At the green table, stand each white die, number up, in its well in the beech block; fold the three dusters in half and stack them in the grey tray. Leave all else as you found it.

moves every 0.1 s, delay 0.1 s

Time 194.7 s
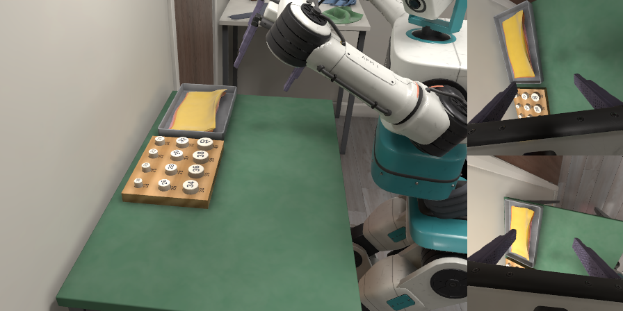C533 R527612561462592496592538489128e606575610 L521612510463592513592538489128e528558429

R505500499500500497500 L506501499
R502500500 L503500500500500499500
hold
L500500500
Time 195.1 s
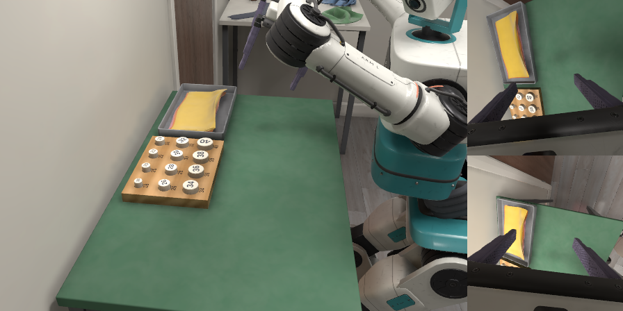C533 R529612560465594496593534489128e606575610 L523612510467594512593535489128e528558429

hold
hold
hold
hold
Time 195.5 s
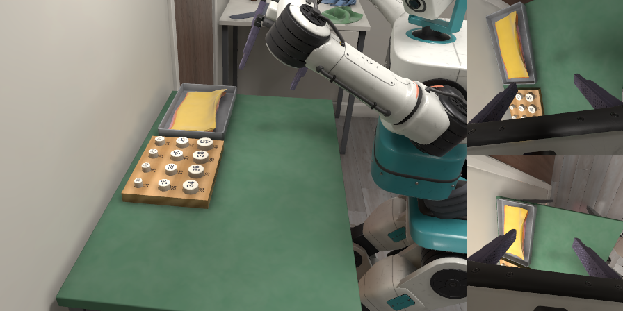C533 R529612561465594496593534489128e606575610 L523612510467594512593534489128e528558429

hold
hold
hold
hold
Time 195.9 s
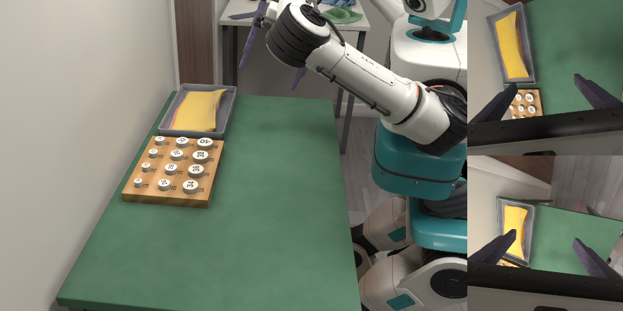C533 R529612561465594496593534489128e606575610 L523612510467594512593534489128e528558429

done
